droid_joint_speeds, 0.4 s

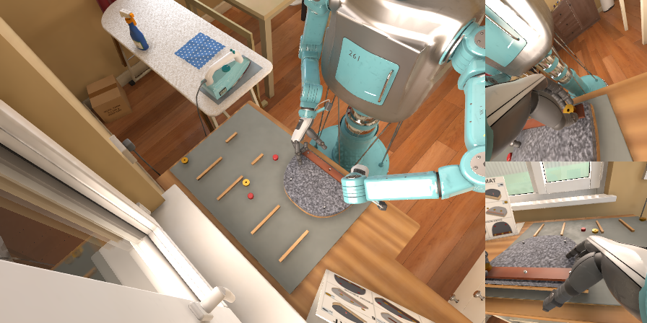R joints -1 13 -38 119 -5 -51 74, 385 13 56, 14 70 -70, 97 -23 -4, 67, tips 15 -12 123, 16 97 126, 6 44 75. L joints 84 40 -104 89 115 -80 -114, 382 201 66, 1 0 -100, 92 40 1, 18, tips 17 -30 124, 24 -62 125, 6 -64 124. Torso joints 302. Base. Camera 849 310 1043, -24 -41 -88, -72 69 -12

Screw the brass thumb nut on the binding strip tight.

[0.00, 0.00, 0.00, 0.01, 0.00, -0.01, 0.00, 0.31, 0.000, 0.000, 0.000, -0.001, 0.003, 0.000, 0.000, 0.000, 0.000, 0.17, -0.49, -0.28, 0.05, -0.50, -0.59, -1.22, 0.97, 0.000, 0.000, 0.000, 0.000, 0.000, 0.000, 0.000, 0.000, 0.000, -0.002, 0.000, 0.000, 0.000]
